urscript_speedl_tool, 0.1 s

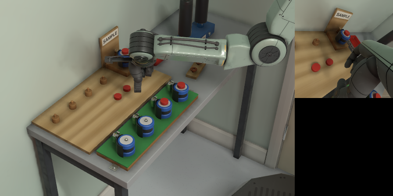R -31 993 1253, 1 100 -1, 2 0 100, 20, tips 22 29 129, 22 84 131, 8 52 89, -13 48 80. Base. Camera 1071, 0 64 77, 100 0 0

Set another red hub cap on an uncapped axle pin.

speedl(in_tool([0.099, 0.123, 0.030, -0.01, 0.00, -0.05]), a=5)
rq_move(209)
set_thumb([0.000, 0.000, 0.000])
set_index([0.000, 0.000, 0.000])
set_middle([0.000, 0.000, 0.000])
set_ring([0.000, 0.000, 0.000])
set_base([0.000, 0.000, 0.00])
